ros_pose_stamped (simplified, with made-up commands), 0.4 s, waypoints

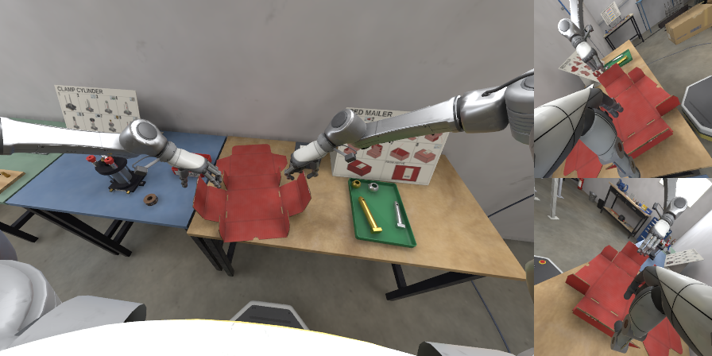R 576 -66 149, 0 0 -100, -19 98 0, 27, tips 15 21 122, 17 81 124, 7 47 80, -10 43 71. L 508 281 149, 0 0 -100, -19 98 0, 100, tips 9 8 134, 23 -111 135, 6 -106 136, -12 -101 133. Base. Head 6 50. Camera 133 10 669, 64 7 -77, 11 -99 0
right_pose: {position: {x: 0.5755, y: -0.0656, z: 0.1490}, orientation: {x: 0.095, y: -0.995, z: -0.001, w: 0.001}}
right_gripper: {position: 0.0271}
right_thumb: {thumb_x: 0.0148, thumb_y: 0.0207, thumb_z: 0.1224}
right_index: {index_x: 0.0167, index_y: 0.0813, index_z: 0.1236}
right_middle: {middle_x: 0.0066, middle_y: 0.0468, middle_z: 0.0798}
right_ring: {ring_x: -0.0104, ring_y: 0.0431, ring_z: 0.0713}
left_pose: {position: {x: 0.5079, y: 0.2808, z: 0.1490}, orientation: {x: -0.097, y: 0.995, z: 0.000, w: 0.000}}
left_gripper: {position: 0.1005}
left_thumb: {thumb_x: 0.0090, thumb_y: 0.0083, thumb_z: 0.1336}
left_index: {index_x: 0.0228, index_y: -0.1105, index_z: 0.1353}
left_middle: {middle_x: 0.0061, middle_y: -0.1061, middle_z: 0.1357}
left_ring: {ring_x: -0.0121, ring_y: -0.1009, ring_z: 0.1331}
base: {forward: 0.0000, left: 0.0000, turn_left: 0.000}
head: {pan: 0.106, tilt: 0.871}

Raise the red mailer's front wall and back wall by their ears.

right_pose: {position: {x: 0.5755, y: -0.0656, z: 0.1489}, orientation: {x: 0.095, y: -0.995, z: -0.001, w: 0.001}}
right_gripper: {position: 0.0298}
right_thumb: {thumb_x: 0.0138, thumb_y: 0.0177, thumb_z: 0.1254}
right_index: {index_x: 0.0167, index_y: 0.0853, index_z: 0.1276}
right_middle: {middle_x: 0.0066, middle_y: 0.0468, middle_z: 0.0848}
right_ring: {ring_x: -0.0101, ring_y: 0.0437, ring_z: 0.0715}
left_pose: {position: {x: 0.5079, y: 0.2808, z: 0.1491}, orientation: {x: -0.097, y: 0.995, z: 0.000, w: 0.001}}
left_gripper: {position: 0.1037}
left_thumb: {thumb_x: 0.0084, thumb_y: 0.0106, thumb_z: 0.1332}
left_index: {index_x: 0.0245, index_y: -0.1125, index_z: 0.1352}
left_middle: {middle_x: 0.0061, middle_y: -0.1122, middle_z: 0.1351}
left_ring: {ring_x: -0.0111, ring_y: -0.1129, ring_z: 0.1311}
